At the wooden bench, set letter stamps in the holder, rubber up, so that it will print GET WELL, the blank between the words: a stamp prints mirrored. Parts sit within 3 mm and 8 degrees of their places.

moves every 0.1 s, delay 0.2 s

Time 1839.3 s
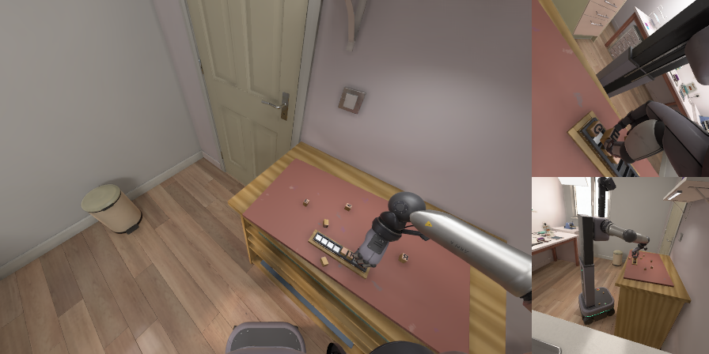C548 R566640298500598519441515421008t513525604i513553605m506537557r492534551e605575245 E500548

R499507500t500502500i500498500r500500501
Rm500500502r500499502
R499502500m500500502
Rr500500502
Rm500500502
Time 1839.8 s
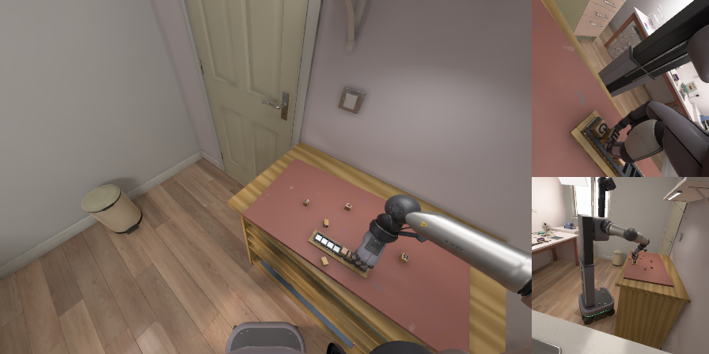C548 R566644298500598518441515421009t513524604i513554606m506537557r492535551e605574247 E500548

Rt500501499i500498499r500500501
hold
Rr500500501
R499500500499499500500m500500501
R498500499t500504500i500496499
R498500499498499499500t500507499i501494498m500500499r500500499
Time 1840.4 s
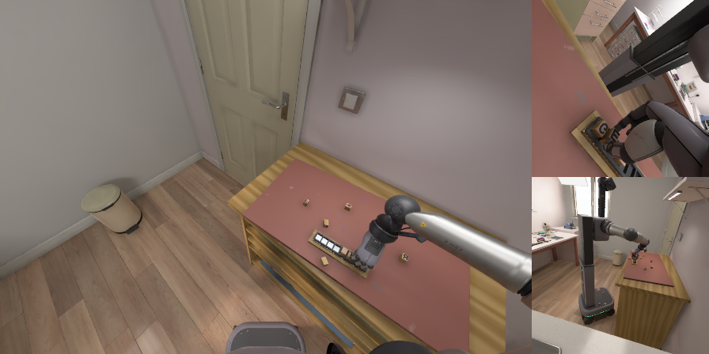C548 R566644298500598518440515421009t513523604i513554605m506537560r492534553e605574247 E500548

R498500499498500498500i501493498m500500497r500500498
R498501500498500497500i501495499
R497501500498501496500t501505499i501496499r500500498
R497502500499501495500t501504499i501497499
R497502500499501494500t501503499i500498499
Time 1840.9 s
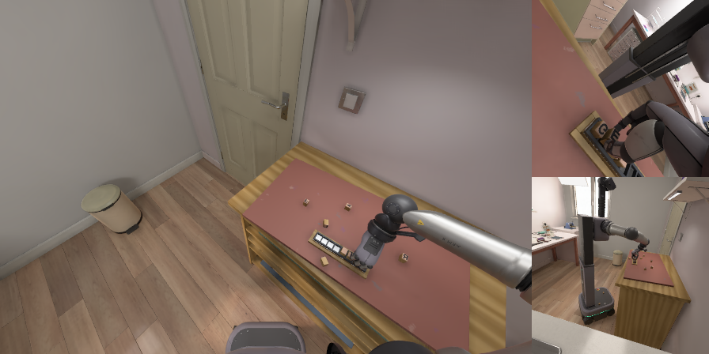C548 R566644298502599516441514420008t512524604i513553605m506537558r492535552e604572249 E500548

R498502500500501495500i500499500m500500501r500500501
R498502500500500495500t501506499i500497500
R498502500t501509498i501495499m499500500r500501500
R498502500500500497500m500500498r500501498
Rt500506499i500495499
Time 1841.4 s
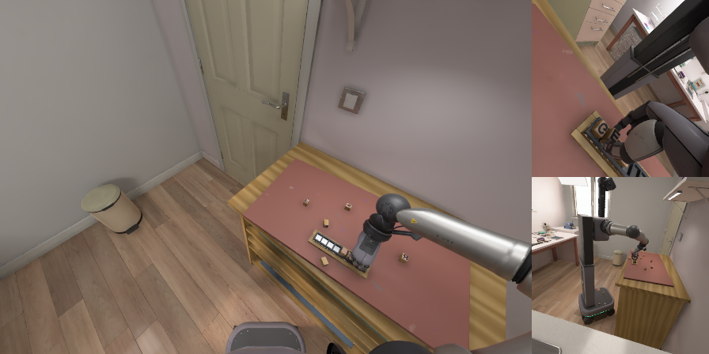C548 R565645298509599515441517421009t513523604i513552605m506536558r492534552e604569252 E500548

Rt500505499i500497499r500500499
Rt500503499
Ri500498499m500500501r500499501
Rt500503500m500500502r500499502
hold
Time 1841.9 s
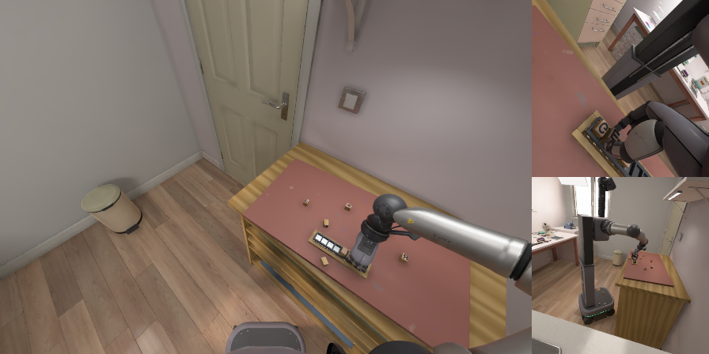C548 R565645298512598515442519421008t513524604i513553605m506537556r492535550e603568253 E500548

R499500500501500500500t500509498i501492498
R499500499502501500500t501517494i502485495
Rt501521492i503482493m500500498r500501498
R499500499t501519494i503483494r500500498
R499501499t501518494m500500497r500500498
